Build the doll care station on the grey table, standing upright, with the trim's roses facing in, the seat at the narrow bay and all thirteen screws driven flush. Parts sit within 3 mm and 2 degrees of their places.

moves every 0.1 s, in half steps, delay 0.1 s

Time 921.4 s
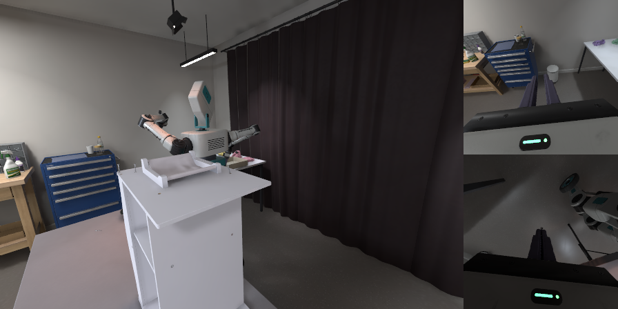C512 R473643719472595490496488401002e549542694 L314536706438543565573500569018e350512587

hold
E504500
E516500
E537500
E562499
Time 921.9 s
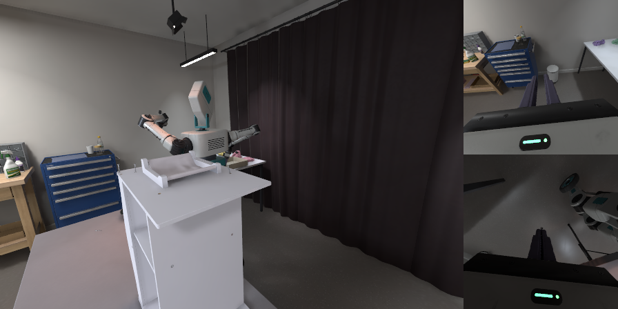C512 R473643719472595490496488401002e549542694 L314536706438543565573500569018e350512587

E588499
E612498
E633498
E650497
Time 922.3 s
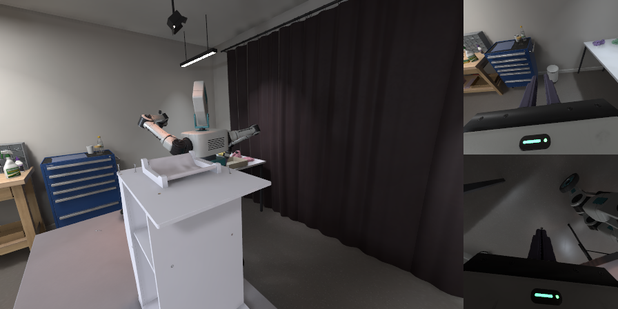C512 R473643719472595490496488401002e549542694 L314536706438543565573500569018e350512587

E663497
E672496
E676497
E676497
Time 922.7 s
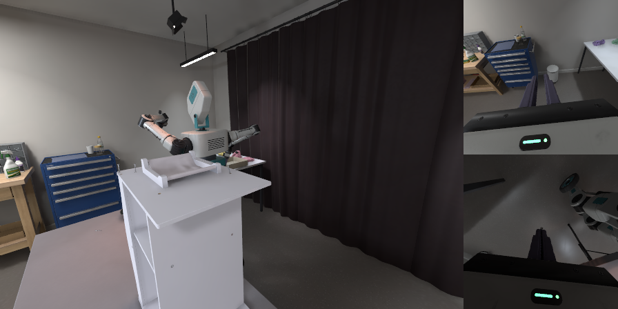C512 R473643719472595490496488401002e549542694 L314536706438543565573500569018e350512587

E671497
E661497
E647497
E629497
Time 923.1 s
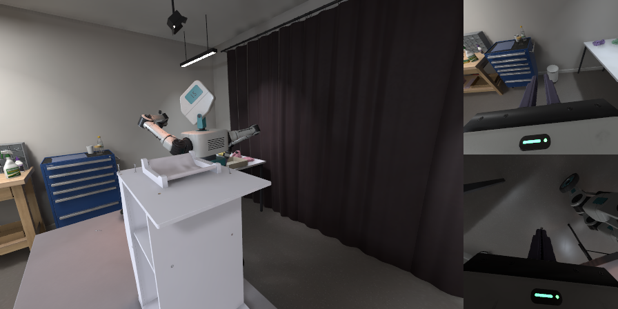C512 R473643719472595490496488401002e549542694 L314536706438543565573500569018e350512587

E608498
E584498
E558499
hold
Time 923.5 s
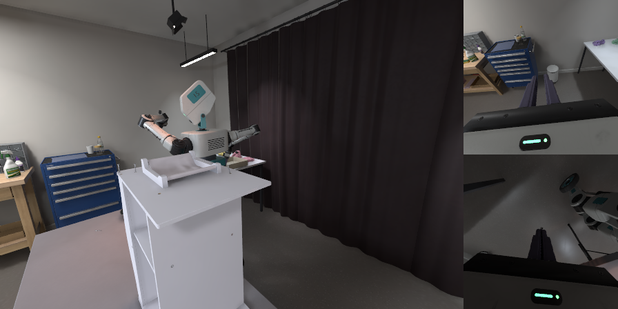C512 R473643719472595490496488401002e549542694 L314536706438543565573500569018e350512587

hold
hold
hold
hold
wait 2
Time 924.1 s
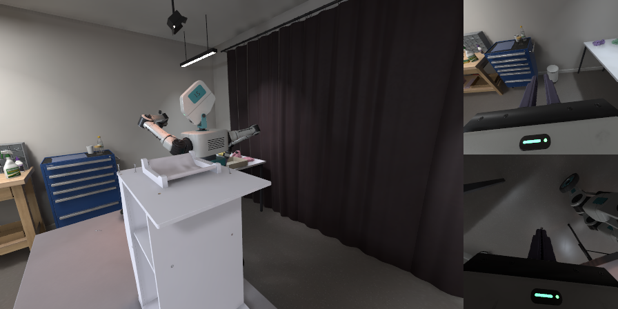C512 R473643719472595490496488401002e549542694 L314536706438543565573500569018e350512587

L491526470497492489506
L480554439491486479500
L471572411488480471500
L469582397488478468500
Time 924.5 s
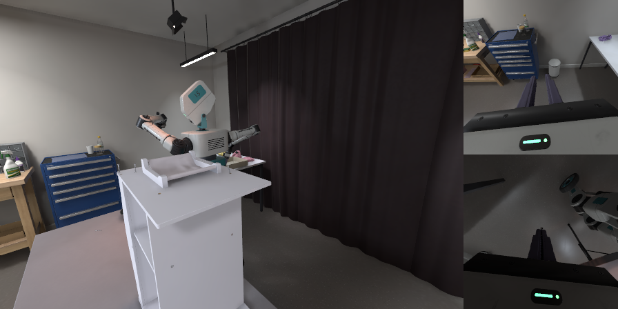C512 R473643719472595490496488401002e549542694 L312543697438552559567496574024e348513583

L470588391486478467500
L472588392488478468500e476518439
L473584390488480471500
L476582389489482474500
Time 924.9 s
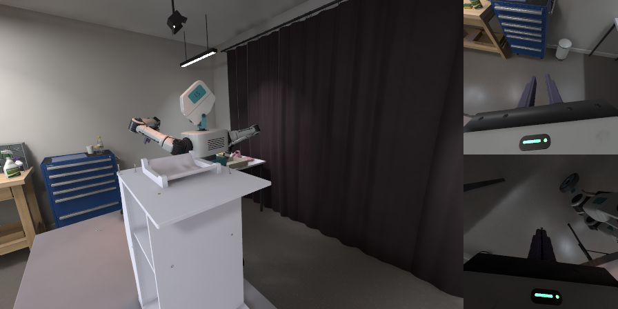C512 R473643719472595490496488401002e549542694 L305562673444570544552488584024e342517570

L476582389489482474500
L476580389488482475500
L478578390489484478500e492532427
L479578388491486479500e497532426
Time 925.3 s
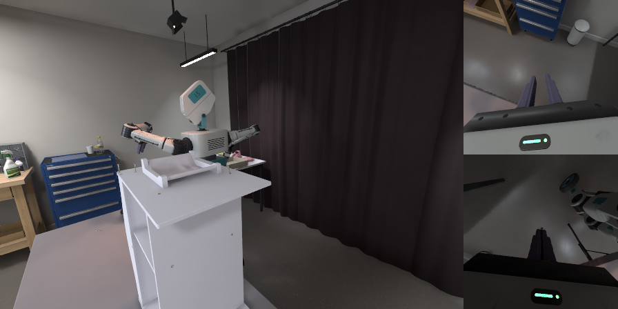C512 R473643719472595490496488401002e549542694 L300580649454583532538486591024e337524554

L480576389493488480500e502536426
L481576388493488480500e505540428
L481576388492486482500e509540430
L481574388492488485500e514538432
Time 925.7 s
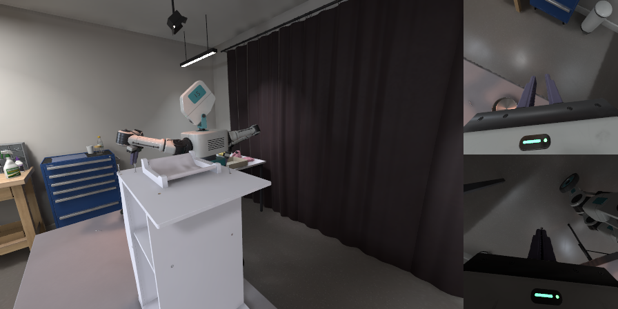C512 R473643719472595490496488401002e549542694 L295599621466591522525487596024e338535534

L482572386492488485500
L482572386493488483500
L482570386492490485500
L484570387492490485500
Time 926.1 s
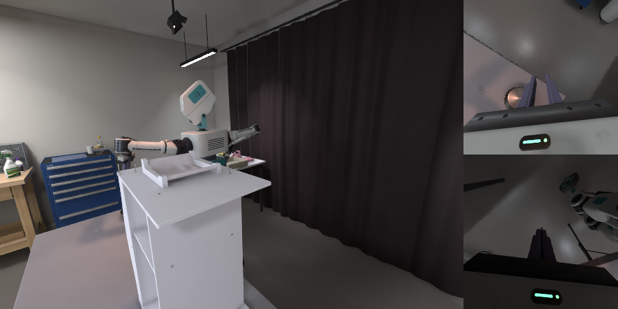C512 R473643719472595490496488401002e549542694 L291615596475596515516489598024e343543519

L487570386494490485500
L485570385494490485500
L485568385493490487500
L487568386493490487500
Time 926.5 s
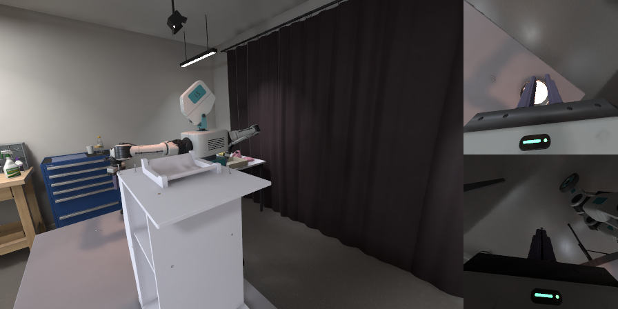C512 R473643719472595490496488401002e549542694 L288630570485598509508492599024e349550510

L488568384493490487500
L487566386493490487500
L488566384493490487500
L487564386495490488500
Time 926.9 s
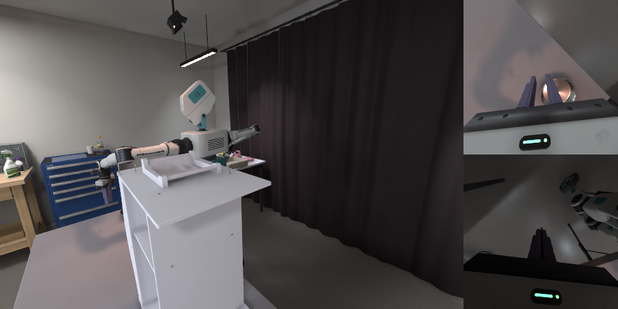C512 R473643719472595490496488401002e549542694 L285645545495600504499496600024e351553507

L489560394495492488500
L491554404495492488500
L491542425495494493500
L493528446496496495500
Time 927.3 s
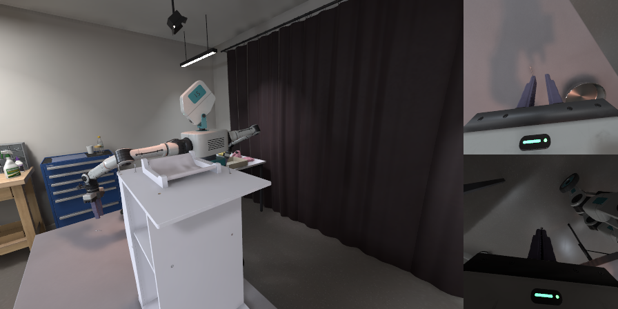C512 R473643719472595490496488401002e549542694 L284656526503600502493498600024e348555510

L497514471
hold
hold
L500500500
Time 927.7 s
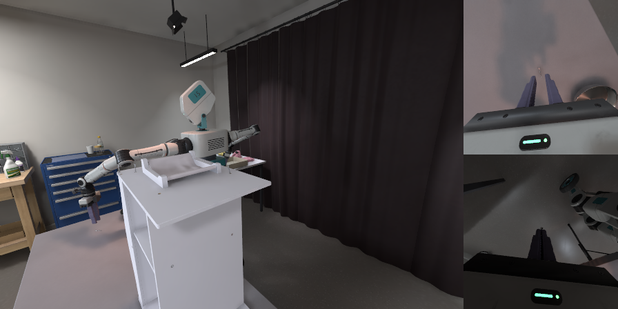C512 R473643719472595490496488401002e549542694 L283659521505600500492500600024e347557513

hold
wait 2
L501524498
L502546496501500498500
L502554496
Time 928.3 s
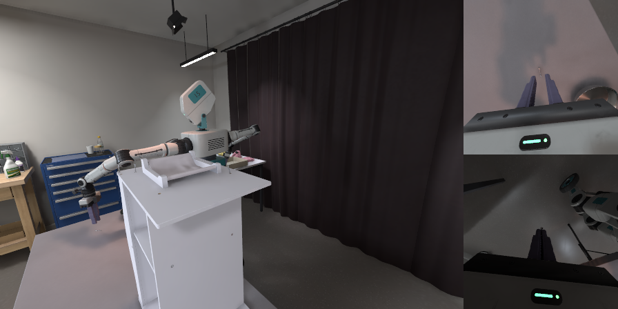C512 R473643719472595490496488401002e549542694 L283662520505600500492500600024e345559515

L501548498
L501540498
L501532498
L500524500
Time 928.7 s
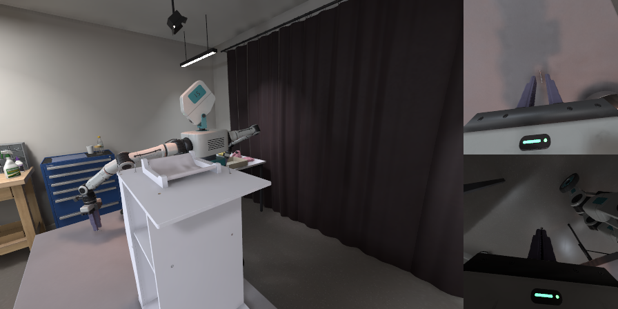C512 R473643719472595490496488401002e549542694 L284671520506600501492500600024e343563519

L500516500
hold
L500506500
L500506500500500500476
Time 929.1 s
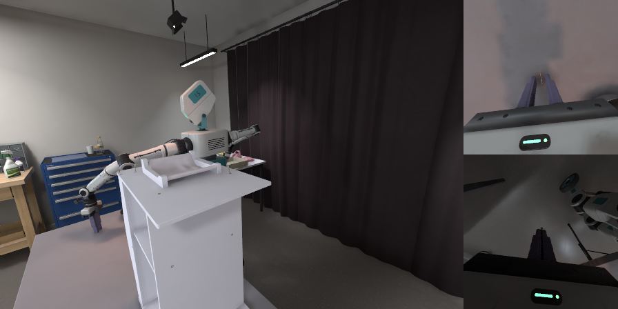C512 R473643719472595490496488401002e549542694 L284674520505600501492500600024e343565521

hold
hold
hold
hold
hold
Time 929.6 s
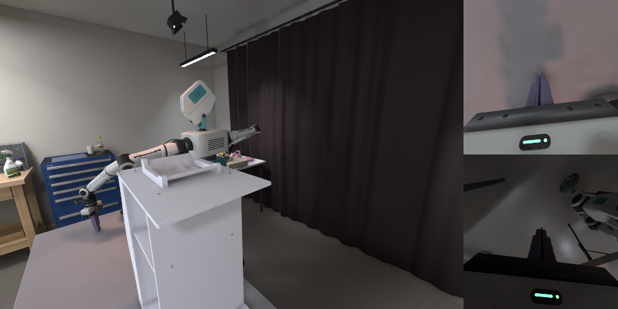C512 R473643719472595490496488401002e549542694 L284674519505600500492500600002e343565520

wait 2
L511492506
L523480508
L538482509
L551492514
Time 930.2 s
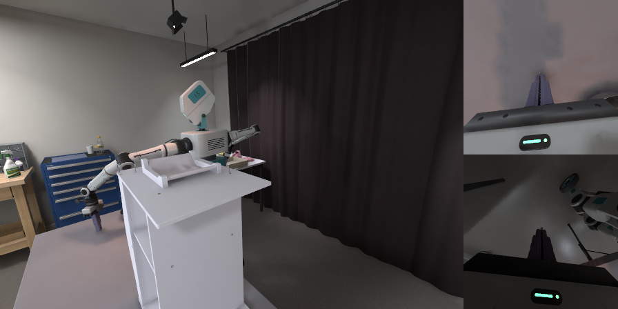C512 R472643719472595490496488401002e549542694 L287672520505600500492500600002e346561514

L557498517
L555500516501500498500
L545506513
L532512508
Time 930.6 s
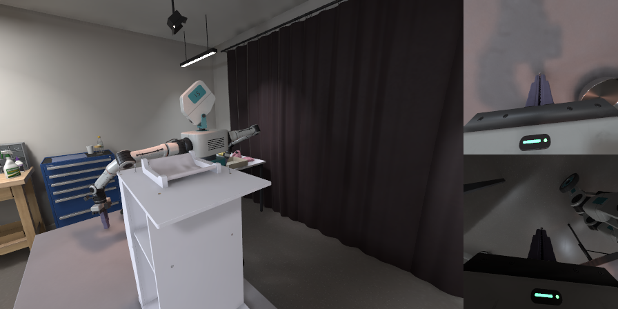C512 R473643719472595490496488401002e549542694 L297671524505600500492500600002e351558507

L518514505
L506514501501500498522
L502510501
hold
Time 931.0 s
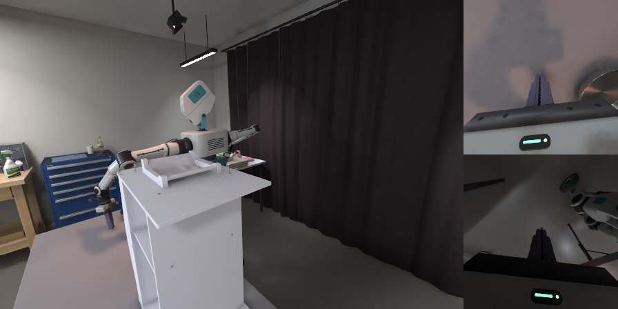C512 R473643719472595490496488401002e549542694 L302674525506600501492500600002e352558506

hold
hold
hold
L501474494497498496500
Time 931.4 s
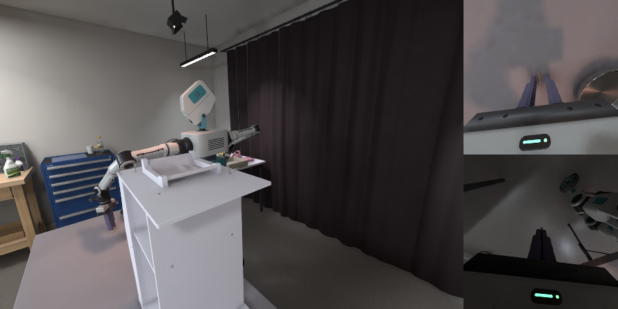C512 R473643719472595490496488401002e550542694 L302674526506600501493499600024e352558506

L501444494499498490500
L498426504502500476500
L497428505501500460500
L497454501501500460500
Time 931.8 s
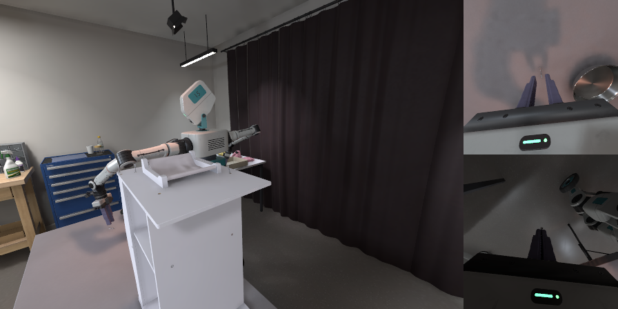C512 R473643719472595490496488401002e549542694 L302662525519598501492500600024e353557505

L500484491501500469500
L501498489501500482500
hold
hold
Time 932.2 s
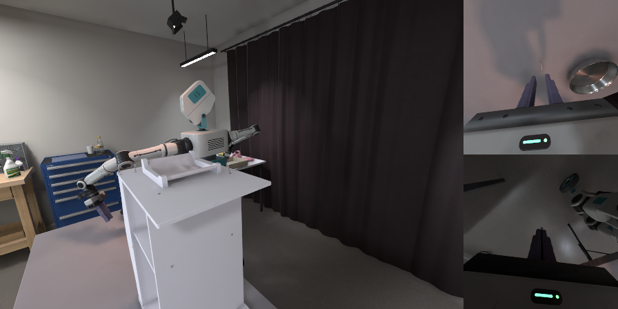C512 R473643719472595490496488401002e549542694 L302658524537593502492501600024e343561518

hold
hold
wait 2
L499524502
L500546504502500501500
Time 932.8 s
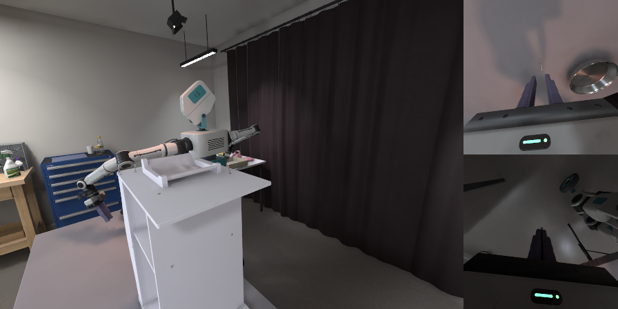C512 R473643719472595490496488401002e549542694 L302658524537593502492501600024e343561518

L500552504
L501548503
L501540503
L499530502
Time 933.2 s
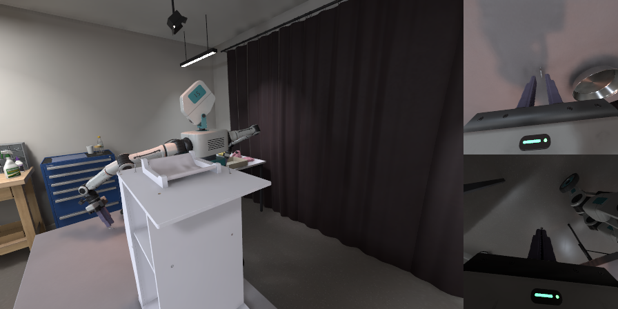C512 R473643719472595490496488401002e549542694 L302668525537593503492500600024e341567524

L497522501
L498516499
L501508498
L501506498500500500476
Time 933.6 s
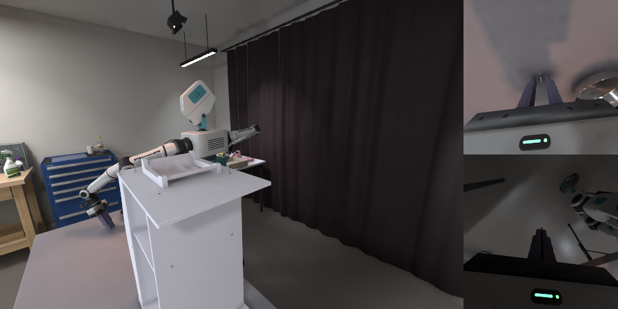C512 R473643719472595490496488401002e549542694 L302673525537593503492500600024e340571527

hold
hold
hold
hold
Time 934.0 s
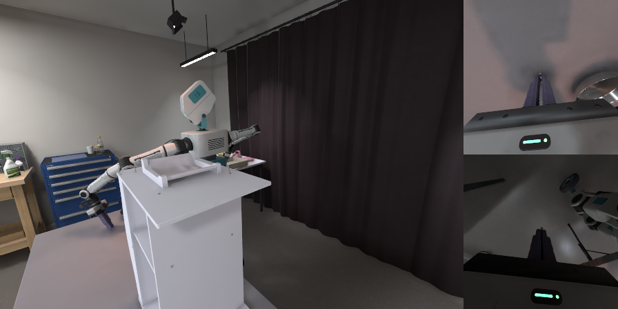C512 R473643719472595490496488401002e549542694 L302673525537593503492500600003e341571527

hold
hold
hold
L498476504502502501500
L493442510503502504500
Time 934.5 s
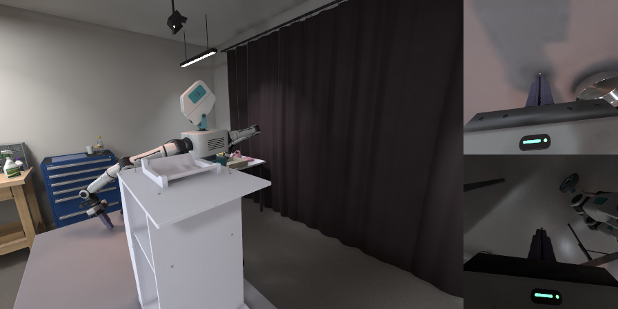C512 R473643719472595490496488401002e549542694 L302673525537593503492500600002e341571527

L475412525506506515500
L460398544510512524500
L452392556511516526500
L451392557513516527500
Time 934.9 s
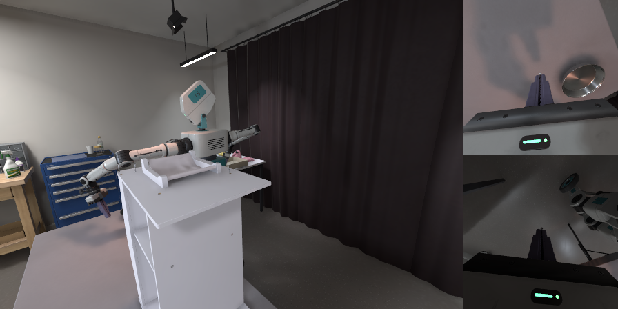C512 R473643719472595490496488401002e549542694 L295653532524597506499494600002e345558515

L452390558513514527500
L454388559513514527500
L459388560513516527500
L460388560513516525500
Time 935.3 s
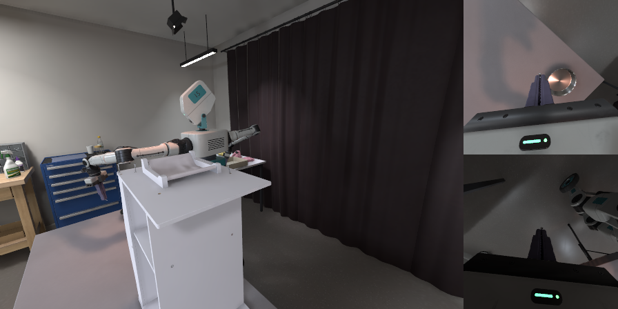C512 R473643719472595490496488401002e549542694 L285629545504599513513486598002e350553508

L462388561512514525500
L465386561511514526500
L467386562511514526500
L468386563513514527500
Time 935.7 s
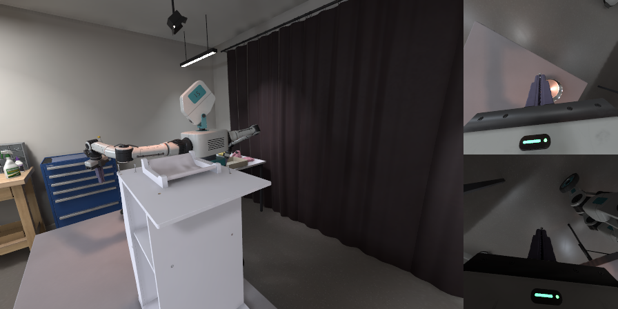C512 R473643719472595490496488401002e549542694 L277604558486596522527482595002e351550507

L466384563513514527500e489474517
L467384564511514526500e486466522
L467384564511514526500
L467384564513514527500
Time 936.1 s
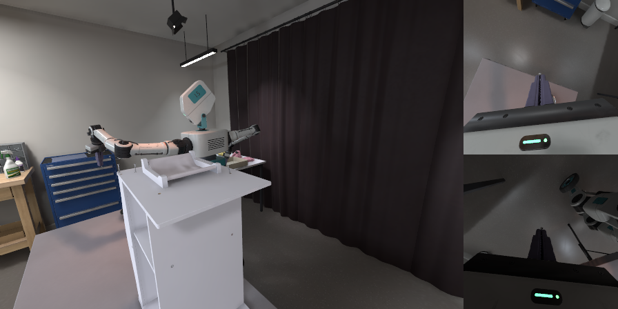C512 R473643719472595490496488401002e549542694 L269575574469589534542481589002e348543512

L467384564513514527500
L467384564513514527500
L467384566512516529500
L464384567512516529500
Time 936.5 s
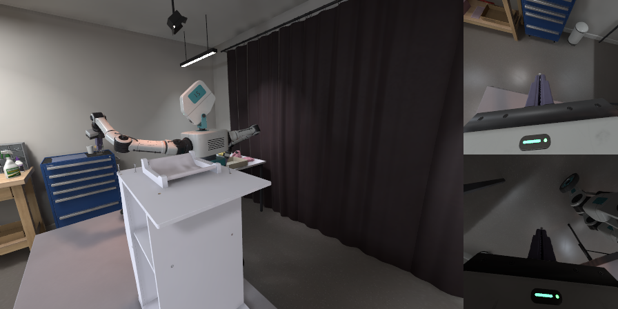C512 R473643719472595490496488401002e549542694 L261549588456577546556484581002e344536521

L463386569513514530500
L461386568513514530500
L459386567512514532500
L458386568512516532500e494454565
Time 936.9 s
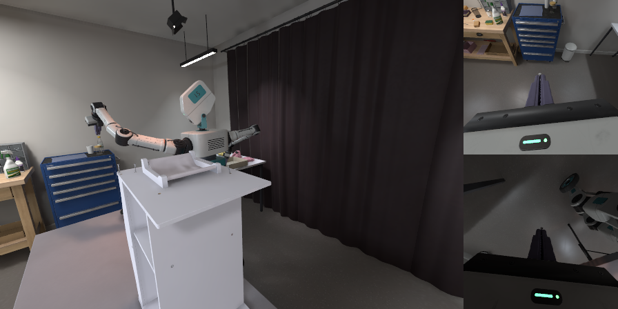C512 R473643719472595490496488401002e549542694 L254527601448564557567489574002e341530530

L459396564513514530500
L462406554513512527500
L468428542509510521500
L477450531506506515500
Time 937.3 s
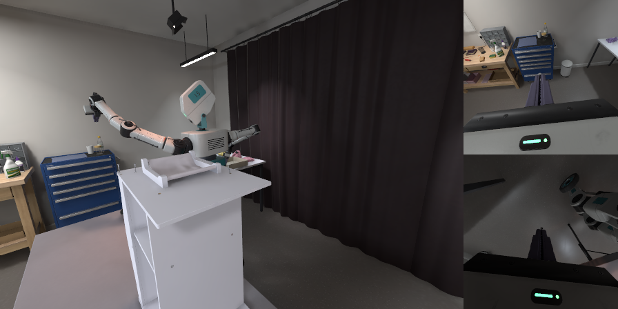C512 R473643719472595490496488401002e549542694 L245504615444546569577498564002e340518550

L487474516504502509500
L495492504
hold
hold
